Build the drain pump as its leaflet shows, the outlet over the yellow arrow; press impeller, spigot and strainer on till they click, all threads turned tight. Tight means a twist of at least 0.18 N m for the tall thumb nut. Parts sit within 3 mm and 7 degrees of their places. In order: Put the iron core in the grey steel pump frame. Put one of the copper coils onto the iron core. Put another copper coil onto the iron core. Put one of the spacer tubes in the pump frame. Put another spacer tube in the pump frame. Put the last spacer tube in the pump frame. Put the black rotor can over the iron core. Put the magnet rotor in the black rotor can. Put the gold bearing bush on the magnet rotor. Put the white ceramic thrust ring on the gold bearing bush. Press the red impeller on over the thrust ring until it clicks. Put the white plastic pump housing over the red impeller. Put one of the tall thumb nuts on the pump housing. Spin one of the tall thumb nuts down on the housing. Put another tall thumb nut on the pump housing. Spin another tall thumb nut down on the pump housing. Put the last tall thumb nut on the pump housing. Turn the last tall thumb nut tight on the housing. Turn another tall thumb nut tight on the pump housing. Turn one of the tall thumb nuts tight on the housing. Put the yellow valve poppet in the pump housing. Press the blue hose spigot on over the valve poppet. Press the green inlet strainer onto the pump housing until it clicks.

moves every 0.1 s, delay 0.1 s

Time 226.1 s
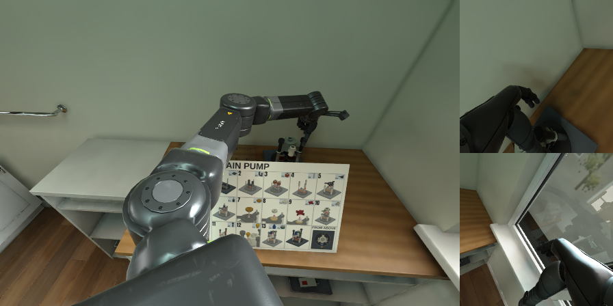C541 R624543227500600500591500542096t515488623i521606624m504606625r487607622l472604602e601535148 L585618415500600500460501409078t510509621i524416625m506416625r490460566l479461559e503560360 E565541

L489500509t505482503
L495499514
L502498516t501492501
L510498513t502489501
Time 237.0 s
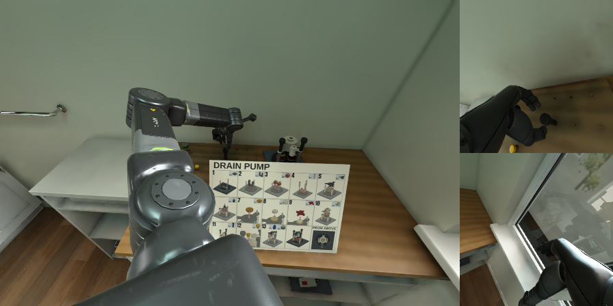C541 R624543227500600500591500542096t515488623i521606624m504606625r487607622l472604602e601535148 L495635422500600500546500411040t515480624i523426625m506426625r490460566l479461559e448555355 E565541

L501517499
L500509499
hold
hold
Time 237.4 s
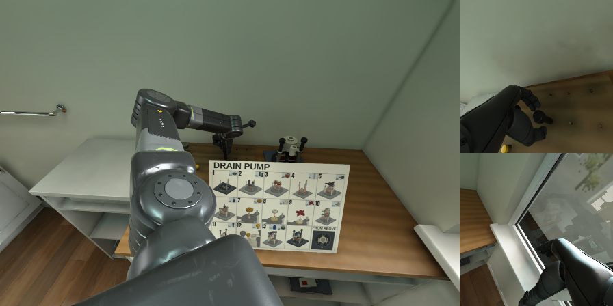C541 R624543227500600500591500542096t515488623i521606624m504606625r487607622l472604602e601535148 L495643421500600500546500411040t515480624i523426625m506426625r490460566l479461559e451557356 E565541

hold
Lt500495500i500505500m500505500
hold
Lm500505500
Lt500496500i500505500m500505500
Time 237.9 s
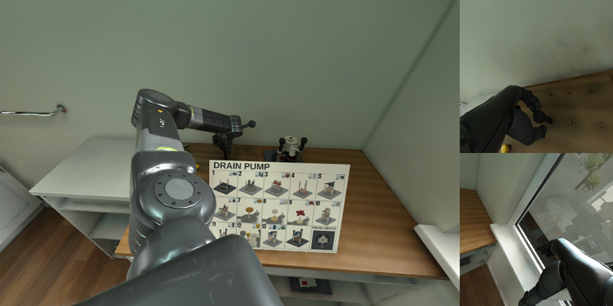C541 R624543227500600500591500542096t515488623i521606624m504606625r487607622l472604602e601535148 L495643421500600500546500411031t515476624i523430625m506430625r490460566l479461559e451557357 E565541

Lm500505500
Lt500496500i500505500m500505500
Lt500496500i500505500m500505500
Lt500496500i500505500m500505500
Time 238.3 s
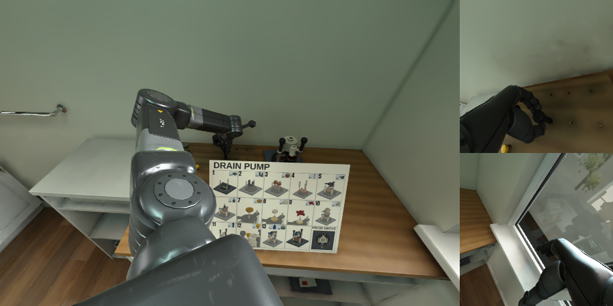C541 R624543227500600500591500542096t515488623i521606624m504606625r487607622l472604602e601535148 L495643421500600500546500411022t515473624i524435625m506436625r490460566l479461559e451557357 E565541

Lt500501500i501500500m500502500
Lt500495499i500501499m500501499r500500499
Lt501489497i499503498m500503498r500500497l500500498
Li499504499l501500497
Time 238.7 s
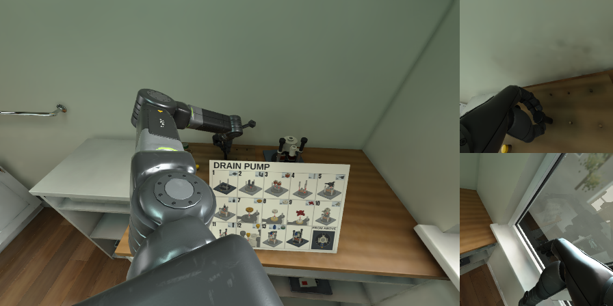C541 R624543227500600500591500542096t515488623i521606624m504606625r487607622l472604602e601535148 L495643421500600500546500411021t515472624i524436625m506437625r490460566l479461559e451557357 E565541

Lt500491498i499505499r500500497
Lr500500497l501499498
L500490499m500504498r500500497l500500498
L500475499r500500497l500500498
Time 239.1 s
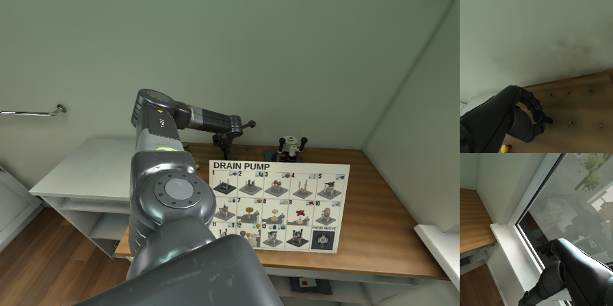C541 R624543227500600500591500542096t515488623i521606624m504606625r487607622l472604602e601535148 L495643421500600500546500411019t515471624i524437625m506437625r490460562l479460556e450557356 E565541

L500459499500499500500
L500450499500496500500t501491498m500504499r500499497l500499498
L501446499500493500500l500499498
L501445499500490500500t501489497i499506498m500505498r500499497l500499498
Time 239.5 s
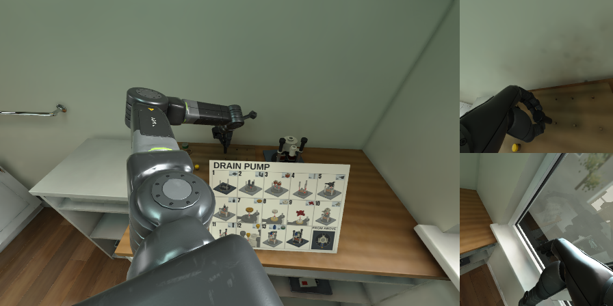C541 R624543227500600500591500542096t515488623i521606624m504606625r487607622l472604602e601535148 L495630421500600500548500412019t515471624i524437625m506437625r490460560l479460554e446555355 E565541

L500445500500488500500t501488497m500506498l500499498
L500446500500488500500r500499498
L500450499500489500500
L501457499500491501500r499498499
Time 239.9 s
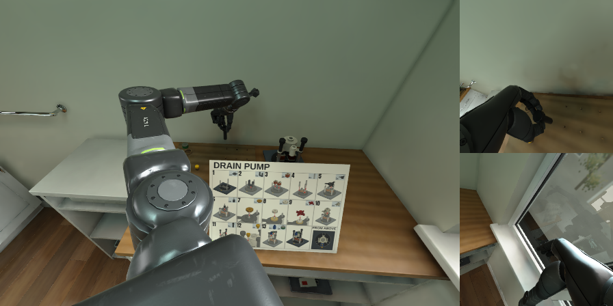C541 R624543227500600500591500542096t515488623i521606624m504606625r487607622l472604602e601535148 L495606422501600500562500421019t515471624i524437625m507438625r490459556l478458551e446553355 E565541

L501470499500494501500
L501484499
L500495499500499500500
L500499499
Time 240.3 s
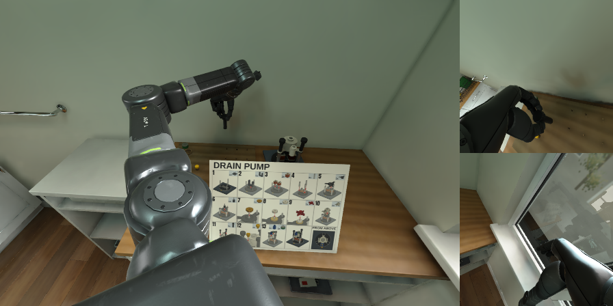C541 R624543227500600500591500542096t515488623i521606624m504606625r487607622l472604602e601535148 L495596422500600500567500426019t515471624i524437625m507438625r490457556l478458551e448553356 E565541

hold
B500500499
B501500491
B502499475
B503499457
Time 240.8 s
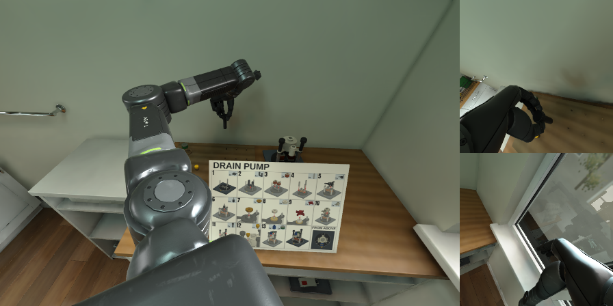C541 R624543227500600500591500542096t515488623i521606624m504606625r487607622l472604602e600535147 L495596422500600500568500426019t515471624i524437625m507438625r490457556l478458551e450553356 E565541

B504498444
B505498436
B505498435
B504498438
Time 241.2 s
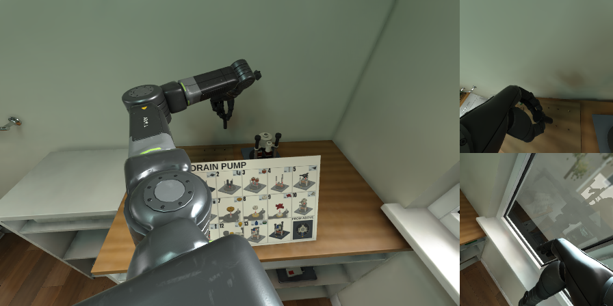C541 R624543227500600500591500542096t515488623i521606624m504606625r487607622l472604602e601535148 L495596421500600500567500426019t515471624i524437625m507438625r490457556l478458551e448553355 E565541

B504498447
B503499460
B501500477
hold
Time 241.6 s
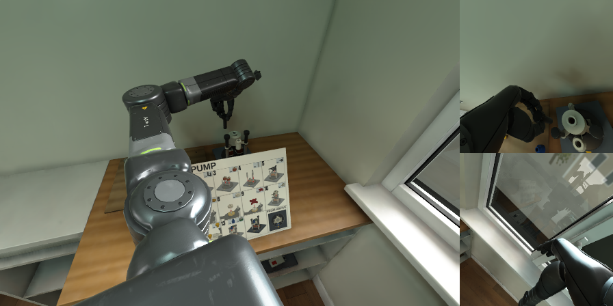C541 R624544227500600500591500542096t515488623i521606624m504606625r487607622l472604602e600535148 L495596422500600500568500426019t515471624i524437625m507438625r490457556l478458551e448553356 E565541

hold
hold
hold
hold
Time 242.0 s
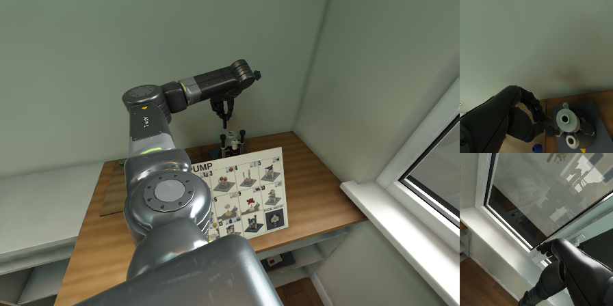C541 R624543227500600500591500542096t515488623i521606624m504606625r487607622l472604602e601535148 L495596422500600500568500426019t515471624i524437625m507438625r490457556l478458551e449553356 E565541

hold
hold
hold
L500505511500492500500
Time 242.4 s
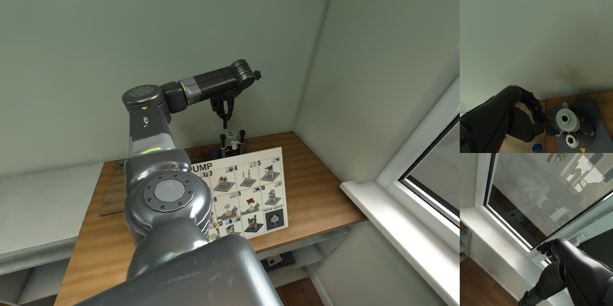C541 R624543227500600500591500542096t515488623i521606624m504606625r487607622l472604602e601535148 L495596422500600500568500426019t515471624i524437625m507438625r490457556l478458551e448553356 E565541

L501511524500485500500t502487497m499506498
L503516532500480500500
L504517533500480500500
L503519529501481500500
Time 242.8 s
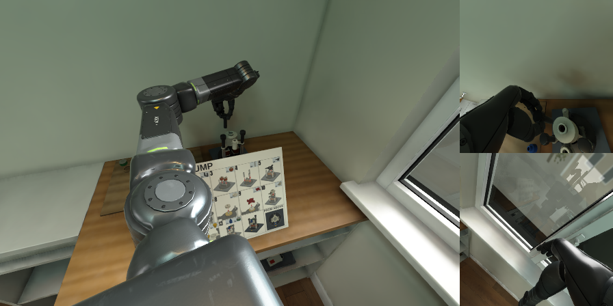C541 R624543227500600500591500542096t515488623i521606624m504606625r487607622l472604602e601535148 L495601431500600499581499441018t516471624i524437625m506438625r490457556l478458551e462556360 E565541

L502522524501484501500
L500524513501490501500
L500523504
L498515500
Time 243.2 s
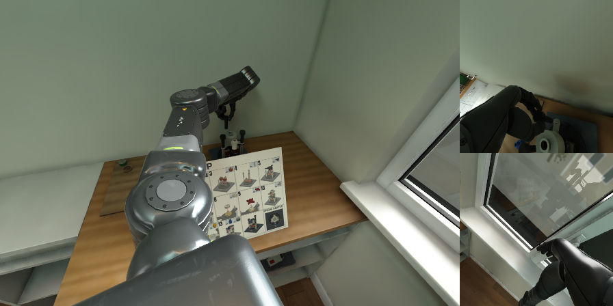C541 R624543227500600500591500542096t515488623i521606624m504606625r487607622l472604602e601535148 L496609439500600499590500456018t516471624i524437625m506438625r490457556l478458551e474559362 E565541

hold
hold
L501498498
hold
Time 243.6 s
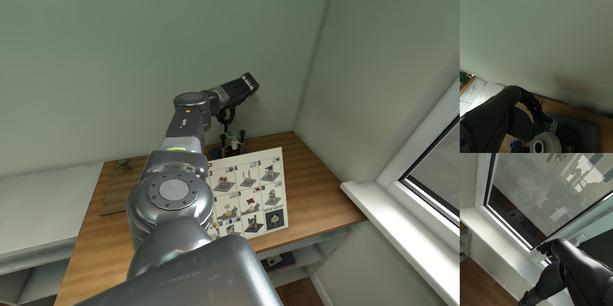C541 R624543227500600500591500542096t515488623i521606624m504606625r487607622l472604602e601535148 L496613439500600500590500457018t516471624i524437625m506438625r490457556l478458551e475560362 E565541

L500499498t500488497i500506499
L499501499499500499500
L499503499
L500504498
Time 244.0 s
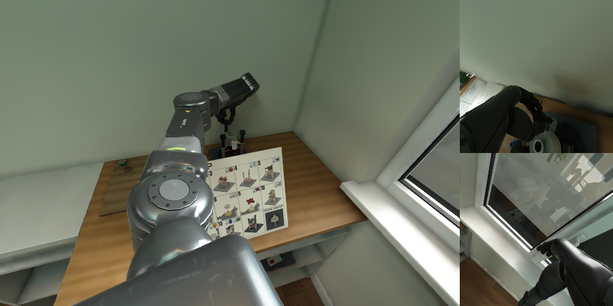C541 R624543227500600500591500542096t515488623i521606624m504606625r487607622l472604602e601535148 L496614439500600500590500457018t515471624i524437625m506438625r490457556l478458551e475560362 E565541

L500504498
L500503498
L500503499
L500503499
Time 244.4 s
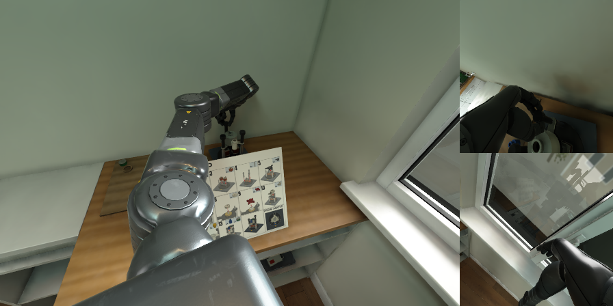C541 R624543227500600500591500542096t515488623i521606624m504606625r487607622l472604602e601535148 L496616439501600499590499457018t515471624i525437626m506438625r490457556l478458551e475561362 E565541

L499504499
L499504498
hold
L500498499
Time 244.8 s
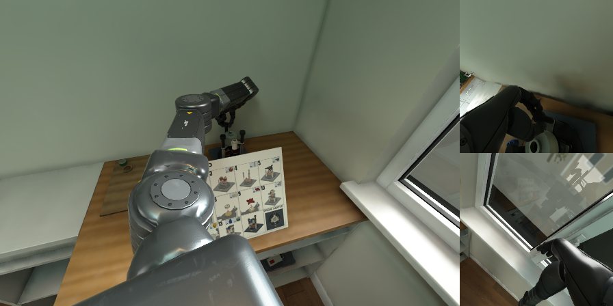C541 R624543227500600500591500542096t515488623i521606624m504606625r487607622l472604602e601535148 L496617439501600499590499457018t515471624i525437625m506438625r490457556l478458551e475562362 E565541

hold
hold
hold
hold
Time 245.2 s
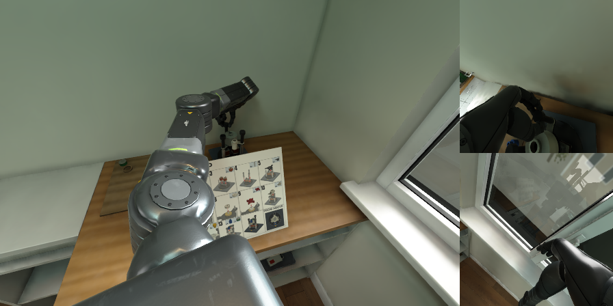C541 R624543227500600500591500542096t515488623i521606624m504606625r487607622l472604602e601535148 L496617439501600499590499457018t515471624i525437626m506438625r490457556l478458551e476562362 E565541

hold
L499499498t500492498i499504499m500503499
Lt500498500i500501500m500501500
Lt500501500i500499500m500499500
Lt500501500i500498500m500498500
Lt500502500i500498500m500498500
Lt500502500i500497500m500497500
Lt500507500i500493500m500493500r500501502l500501501
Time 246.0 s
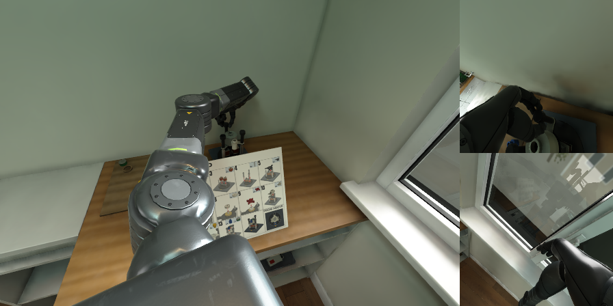C541 R624543227500600500591500542096t515488623i521606624m504606625r487607622l472604602e601535148 L496617439501600499590499457023t515473625i525435626m506436625r490457556l478458551e475562362 E565541

Lt500511500i499489500m500488500r501503503l500501503
Lt500515500i499485500m500484500r500502506
Lt500512500i499487500m500486500r500501504l501501505
L500498499
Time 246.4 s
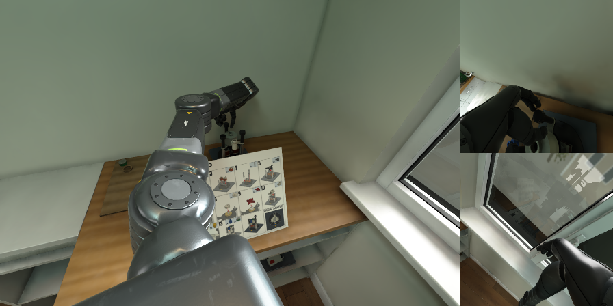C541 R624543227500600500591500542096t515488623i521606624m504606625r487607622l472604602e601535148 L496618439501600499590499457045t515483625i524424626m506424626r490460559l478459553e475562362 E565541

Lr500500502l500500503
Lr500500502l500500502
Lr500500502
L498499501r500500502
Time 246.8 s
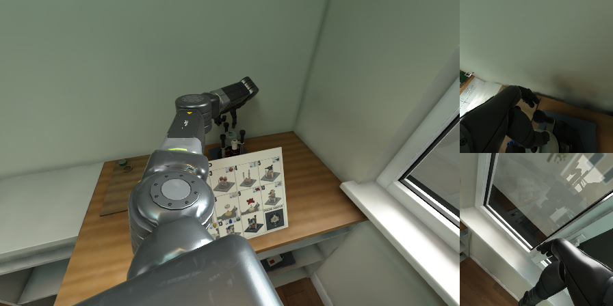C541 R624543227500600500591500542096t515488623i521606624m504606625r487607622l472604602e601535148 L496617439501600499590499457060t515491625i524416626m506415625r490460563l478460558e476562362 E565541

L493500510501500500500r500500502l501500501
L488501514r500500502
L486501507
L486500496l500501501
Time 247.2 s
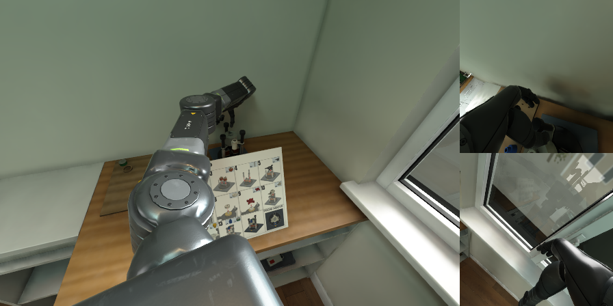C541 R624543227500600500591500542096t515488623i521606624m504606625r487607622l472604602e601535148 L492618443501600499590499457060t515491625i524416626m506415625r490460566l479460559e478562362 E565541

L484498489
L482498490
L479498496t496495500
L479498504t496491500
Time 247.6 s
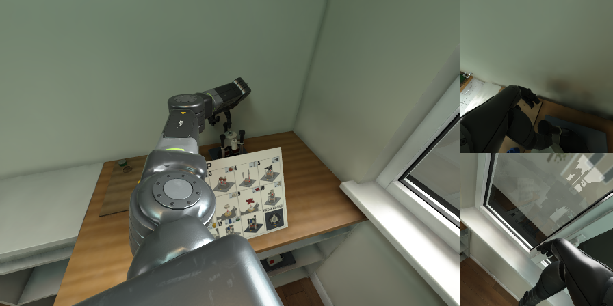C541 R624544227500600500591500542096t515488623i521606624m504606625r487607622l472604602e601535148 L488618441501600500590499456068t517499624i524416626m506415625r490460566l479461560e470561361 E565541

L484498512t498487500
L492498517t503486500
L505499516t507488500
L515500510t506495500
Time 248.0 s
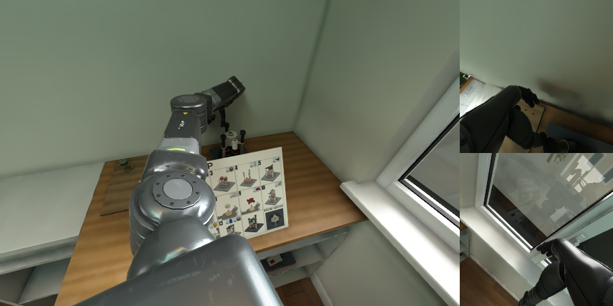C541 R624543227500600500591500542096t515488623i521606624m504606625r487607622l472604602e601535148 L483618446501600500590499456057t512487624i524416626m506415625r490460566l479461560e473562362 E565541

L520499500t504500500
L519498492t503505501
L515498485t501510501
L508499480t497516501
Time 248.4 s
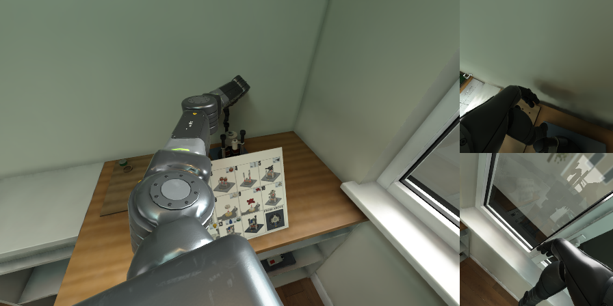C541 R624543226500600500591500542096t515488623i521606624m504606625r487607622l472604602e601535147 L489618446501600500590499457045t521476623i524416626m506415625r490460566l479461560e480562361 E565541

L498499480t491519501
L488499484t489517500
L480498493500500501500t488510500
L479499503t486500499
